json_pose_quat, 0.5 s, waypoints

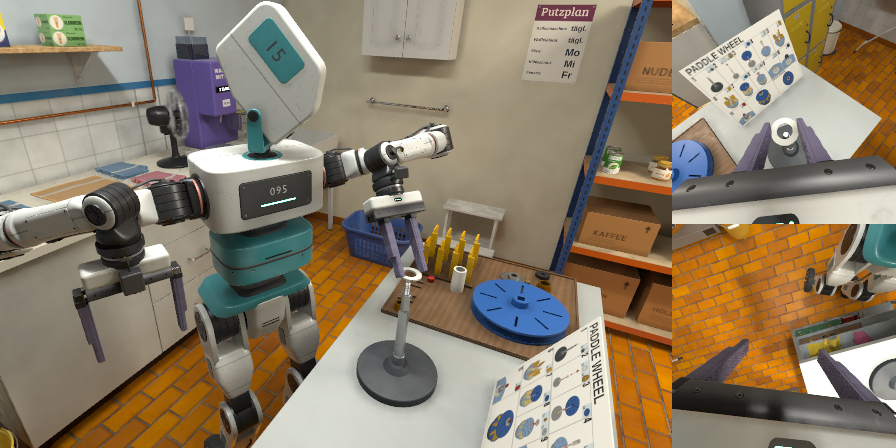R 328 -383 260, 0 0 -100, 0 100 0, 128. L 493 130 311, 61 -13 -79, -20 -98 0, 47. Base. Camera 974 -443 768, -72 54 -44, 59 80 3
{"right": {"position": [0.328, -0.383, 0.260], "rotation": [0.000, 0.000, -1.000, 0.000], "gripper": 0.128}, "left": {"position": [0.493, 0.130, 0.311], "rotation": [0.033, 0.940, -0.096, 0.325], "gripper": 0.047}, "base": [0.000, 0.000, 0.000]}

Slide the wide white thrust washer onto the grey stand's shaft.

{"left": {"position": [0.489, 0.131, 0.127], "rotation": [0.032, 0.941, -0.096, 0.323], "gripper": 0.042}}
